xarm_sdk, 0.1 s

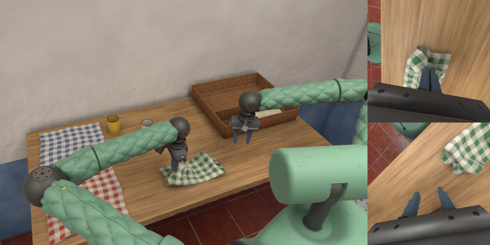R 599 -268 124, 0 0 -100, 50 86 0, 45. L 642 45 69, 1 7 -100, 99 -11 0, 2. Base. Camera -130 466 1019, 67 -40 -63, -48 -87 4
right.set_servo_cartesian([599.2, -268.3, 123.6, -179.9, -0.2, 149.9])
right.set_gripper_position(345)
left.set_servo_cartesian([642.2, 44.9, 68.8, -180.0, -4.2, 83.9])
left.set_gripper_position(14)
base.move(0.0, 0.0, 0.0)

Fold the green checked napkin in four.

right.set_servo_cartesian([599.3, -268.2, 123.6, -179.9, -0.2, 149.9])
left.set_servo_cartesian([640.2, 19.6, 84.3, -180.0, -7.1, 83.9])
left.set_gripper_position(0)
